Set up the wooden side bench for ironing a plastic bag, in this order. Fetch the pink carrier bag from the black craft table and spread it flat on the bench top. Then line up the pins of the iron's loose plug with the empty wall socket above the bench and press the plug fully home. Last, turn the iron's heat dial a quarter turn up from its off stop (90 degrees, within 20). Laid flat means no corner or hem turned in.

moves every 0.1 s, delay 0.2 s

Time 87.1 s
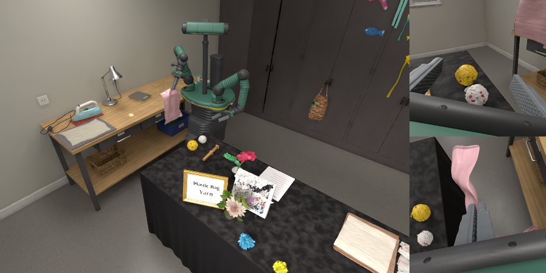C535 R435716727466585460424500565002e438664830 L526774700415511448453531583110e583688741

hold
hold
hold
hold
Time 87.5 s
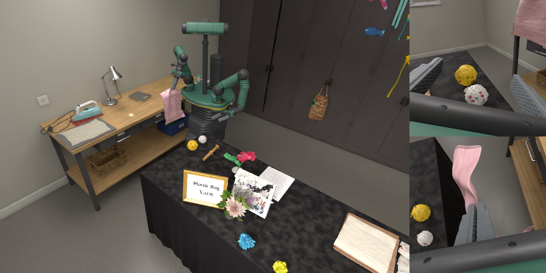C535 R434716727466585460424500565002e438664830 L525773700415511448453531583110e583688741

hold
hold
hold
hold
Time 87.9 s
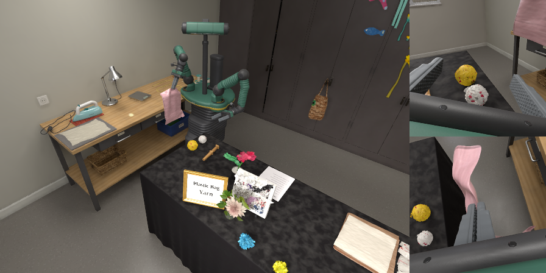C535 R434716727466585460424500565002e438664830 L525773700415511448453531583110e583688741

hold
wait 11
B505497500
B516491501
B528485503
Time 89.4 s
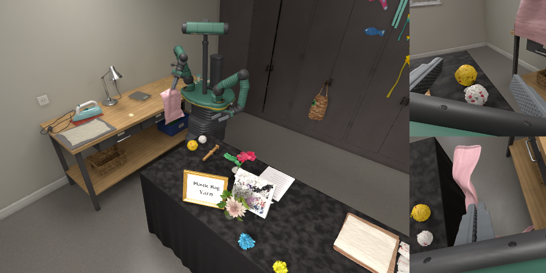C535 R434716727466585460424500565002e437664830 L525773700415511448453531583110e582688741

B539480504
B547475504
B552473504
B553473504
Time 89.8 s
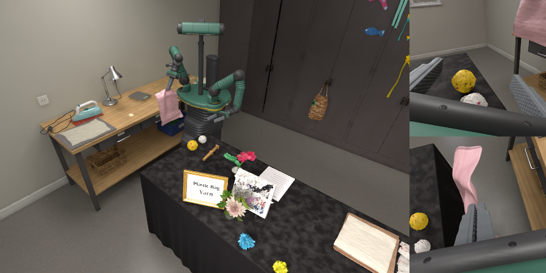C535 R418716720467585460423500564002e420664823 L510773694416511447452531582110e566687735

B551474504
B546476504
B537481503
B526487502
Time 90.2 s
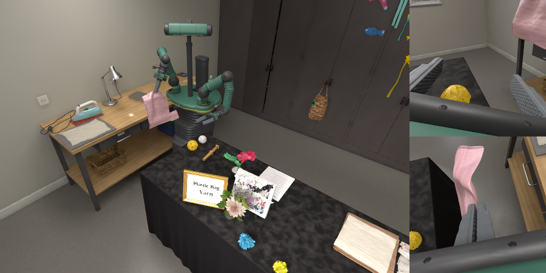C535 R395717709468585459422501563002e397664813 L487773684417511446451531582110e544688726

B514493501
hold
hold
hold
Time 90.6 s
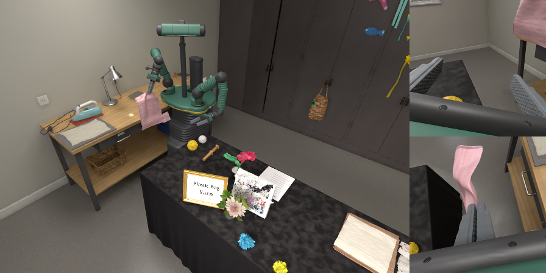C535 R388716706468585459422501563002e390664809 L480773681417511446451531581110e537688723

hold
hold
hold
hold
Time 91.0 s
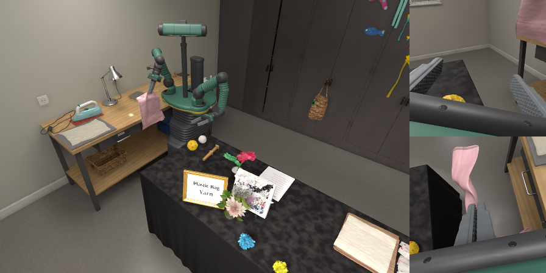C535 R389716705467585459422500563002e390664809 L481774681417511446451531581110e537688723

hold
hold
hold
hold
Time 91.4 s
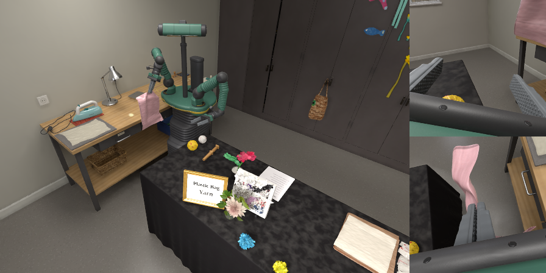C535 R389716706468585459422500563002e390664809 L481773681417511446451531581110e537688723

hold
hold
hold
hold
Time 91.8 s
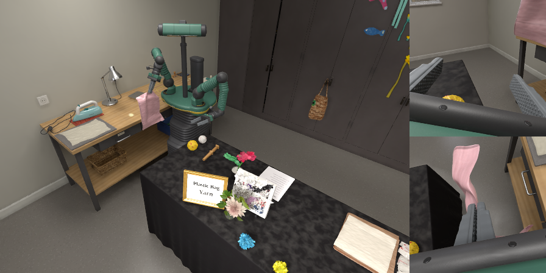C535 R389716706468585459422500563002e390664809 L481773681417511446451531581110e537688723

hold
hold
hold
hold
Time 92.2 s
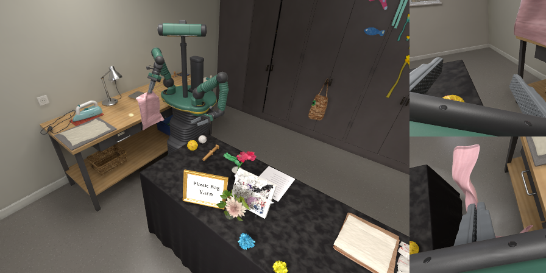C535 R389716706467585459422500563002e390664809 L481773681417511446451531581110e537688723

R497501503
R495504506
R491508509
R487512512
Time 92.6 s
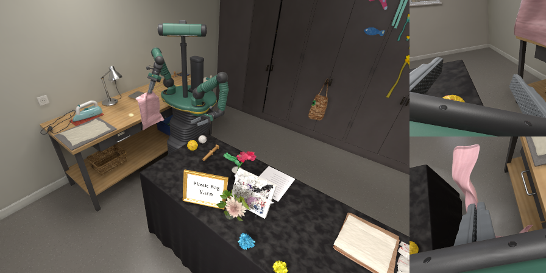C535 R388717706467585459422500563002e389664810 L481774681417511446451531581110e537688723

R482516515
R478520519
R475524521
R473527523
